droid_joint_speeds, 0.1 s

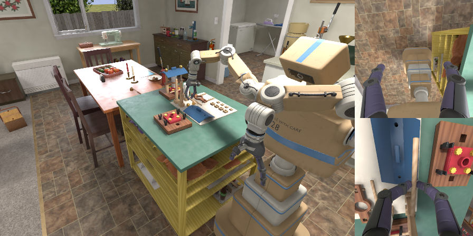R joints 36 122 -56 79 -70 36 63, 138 -705 132, 16 5 -99, 99 -1 15, 6, tips 0 -11 146, 0 11 146. L joints 139 -11 -126 74 -58 57 -94, 408 42 216, 0 0 -100, 0 -100 0, 126, tips 0 75 146, 0 -74 147. Torso joints 438. Base. Camera 892 342 768, -44 -72 -53, -85 53 -2

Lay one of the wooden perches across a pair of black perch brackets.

[-0.66, -0.37, 0.95, -0.22, -0.08, -0.10, 0.35, 1.00, 0.000, 0.000, 0.000, 0.000, 0.000, 0.000, 0.00, 0.00, 0.00, 0.00, 0.00, 0.00, 0.00, 0.00, 0.000, 0.000, 0.000, 0.000, 0.000, 0.000, 0.000, 0.000, 0.000, 0.00]
